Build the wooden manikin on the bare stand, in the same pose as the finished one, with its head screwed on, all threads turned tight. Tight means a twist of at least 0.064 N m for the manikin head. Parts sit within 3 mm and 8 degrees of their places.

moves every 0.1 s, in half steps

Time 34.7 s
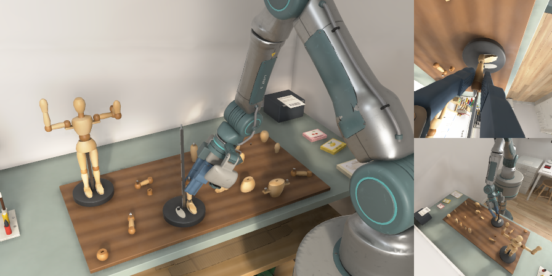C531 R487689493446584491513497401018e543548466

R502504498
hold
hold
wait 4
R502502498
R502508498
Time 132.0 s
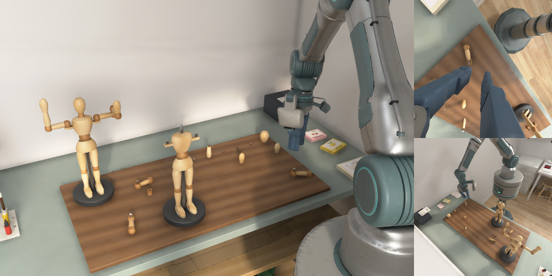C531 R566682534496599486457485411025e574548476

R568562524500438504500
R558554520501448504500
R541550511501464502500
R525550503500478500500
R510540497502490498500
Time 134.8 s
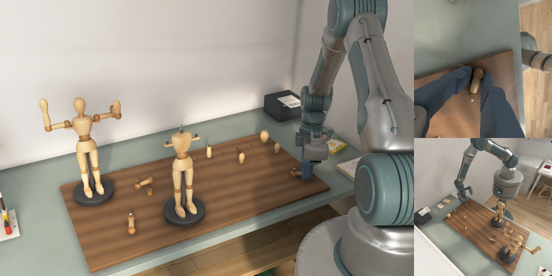C531 R577708536499599484491484402025e580567491

hold
R500500498500500500490
hold
hold
hold
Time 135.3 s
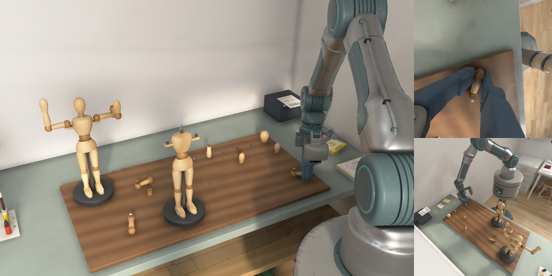C531 R577708536499599484491484402018e580568491

R500498498
R500486498500500500496
R500474498
R498458498
R498452498
R498460498
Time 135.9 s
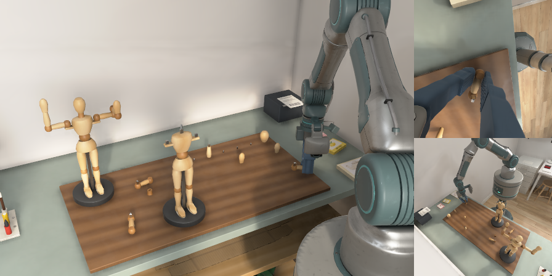C531 R577702536499599484491484402018e580563488

R500474498
R500488496
hold
hold
hold
R489488491500498500500
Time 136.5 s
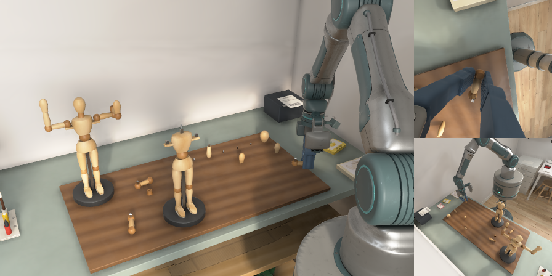C531 R577699536499599484491484402018e580561487

R474476480500496500500
R449454462500494500500
R428438445500490500500
R412426435500488498500
R407422432500488498500
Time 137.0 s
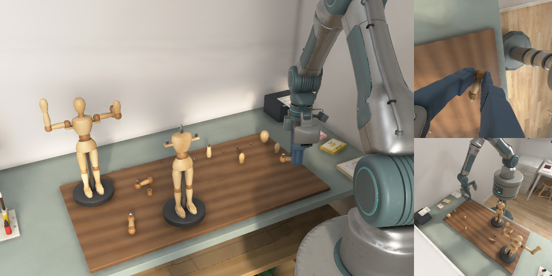C531 R563687526501599485497485401018e572549477

R405420430498488500500
R404420430498486500500
R404422432498486500500
R401424431498486500500
R401424432498484500500
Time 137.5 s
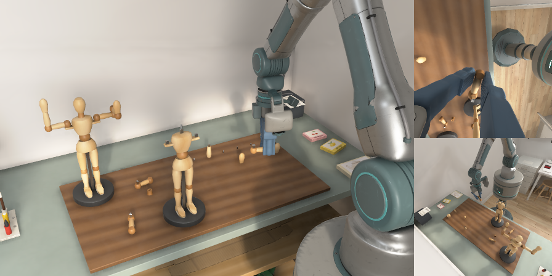C531 R539668509504599485509485402018e561535458

R400424434498484498500
R398426434498482498500
R395428435498482500500
R394430435498482500500
R395430437498482500500
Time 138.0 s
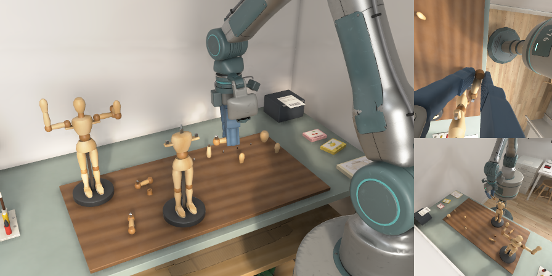C531 R513650493509599486523484404018e553529442

R393434441498480499500
R391440447498480499500
R395452460497480501500
R402468476499482504500
R416488498497484507500
